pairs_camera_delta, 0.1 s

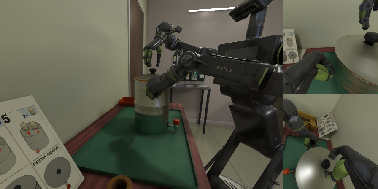R 61 -161 672, -1 98 21, -76 13 -64, 46, tips 15 16 124, 24 77 125, 7 77 126, -10 40 65, -21 40 59. L 59 6 587, -2 67 75, 100 1 2, 0, tips 15 -36 125, 16 -58 126, 7 -43 74, -10 -40 66, -22 -39 59. Base. Camera 359, 1 -97 -23

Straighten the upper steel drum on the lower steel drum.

R: position x=-1 y=-11 z=+31 rotation rx=-4.4 ry=+6.5 rz=+0.3 grip=-23 thumb thumb_x=+0 thumb_y=+12 thumb_z=+0 index index_x=+0 index_y=-11 index_z=+1 middle middle_x=+0 middle_y=-14 middle_z=-1 ring ring_x=+0 ring_y=+0 ring_z=+0 little little_x=+0 little_y=+0 little_z=+0 | L: position x=+0 y=+0 z=+0 thumb thumb_x=+0 thumb_y=+0 thumb_z=+0 index index_x=+0 index_y=+0 index_z=+0 middle middle_x=+0 middle_y=-1 middle_z=-1 ring ring_x=+0 ring_y=+0 ring_z=+0 little little_x=+0 little_y=+0 little_z=+0 | base forward=+0 left=+0 turn_left=+0.0
